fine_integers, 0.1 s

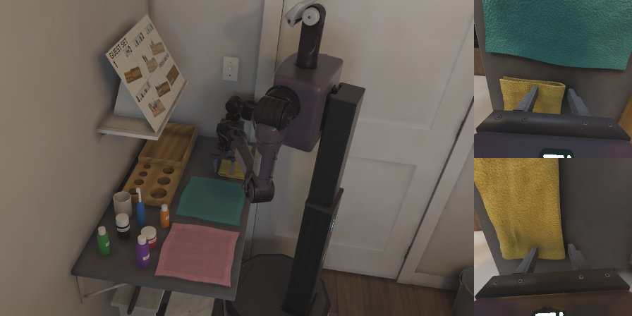R 406 -216 22, 0 1 -100, 95 31 0, 59. L 339 -12 20, 0 -1 -100, 95 31 0, 59. Base. Camera -305 1380 1160, 32 -76 -57, -90 -43 7
40575,-21593,2166,-18468,-25394,-104,5930,33938,-1189,1997,18454,25320,-66,5926,0,0,0

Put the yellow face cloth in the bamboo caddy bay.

40572,-21519,1901,-18464,-25392,-100,5931,33933,-1117,1645,18450,25323,-65,5928,1,-5,-1
